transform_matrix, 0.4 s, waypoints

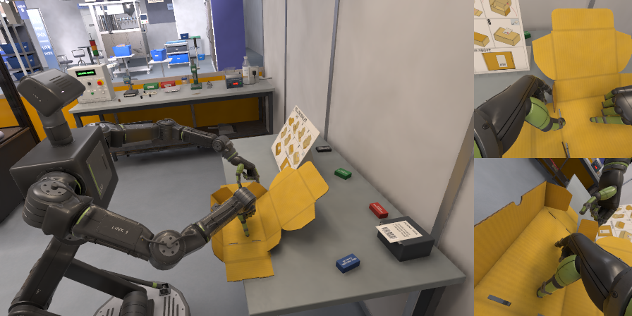R 565 -31 793, 9 -2 -100, 8 100 -1, 71, tips 15 -13 123, 15 104 124, 6 43 74, -10 40 66, -22 39 59. L 620 134 859, -8 -59 -81, -99 -4 13, 39, tips 15 -10 125, 14 -85 125, 6 -43 74, -10 -40 66, -22 -39 60. Base. Camera 440 -845 1530, 12 87 -47, 98 -18 -8
right matrix: -0.992 0.080 0.094 0.565 0.078 0.997 -0.017 -0.031 -0.095 -0.009 -0.995 0.793; gripper: 0.071; thumb: 0.015 -0.013 0.123; index: 0.015 0.104 0.124; middle: 0.006 0.043 0.074; ring: -0.010 0.040 0.066; little: -0.022 0.039 0.059
left matrix: 0.105 -0.991 -0.082 0.620 -0.810 -0.038 -0.585 0.134 0.577 0.128 -0.807 0.859; gripper: 0.039; thumb: 0.015 -0.010 0.125; index: 0.014 -0.085 0.125; middle: 0.006 -0.043 0.074; ring: -0.010 -0.040 0.066; little: -0.022 -0.039 0.060
base: 0.000 0.000 0.000

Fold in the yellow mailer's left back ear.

right matrix: -0.994 0.077 0.081 0.562 0.073 0.996 -0.054 -0.035 -0.085 -0.048 -0.995 0.779; gripper: 0.069; thumb: 0.014 -0.011 0.124; index: 0.018 0.103 0.125; middle: 0.006 0.044 0.075; little: -0.021 0.039 0.060
left matrix: -0.069 -0.997 0.029 0.626 -0.910 0.051 -0.412 0.080 0.409 -0.055 -0.911 0.844; thumb: 0.015 -0.009 0.125; index: 0.015 -0.083 0.126; little: -0.021 -0.040 0.059
base: 0.000 0.000 -0.001
